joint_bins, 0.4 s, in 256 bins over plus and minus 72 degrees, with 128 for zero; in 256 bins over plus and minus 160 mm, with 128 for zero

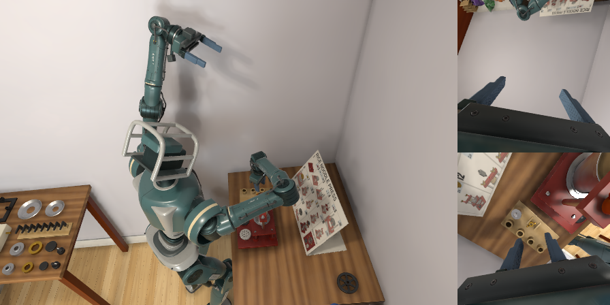R joints 104 28 -116 103 -82 69 149, 440 -100 935, 0 -1 -100, -98 -20 0, 44. L joints 165 -12 128 23 113 106 155, 346 19 1670, 33 -86 -39, 91 40 -10, 110. Torso joints 415. Base. Camera -203 -772 2212, 39 55 -73, 74 -66 -10

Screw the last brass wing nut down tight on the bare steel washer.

117 121 121 119 120 117 129 103 128 129 128 126 128 128 129 255 127 128 128 128
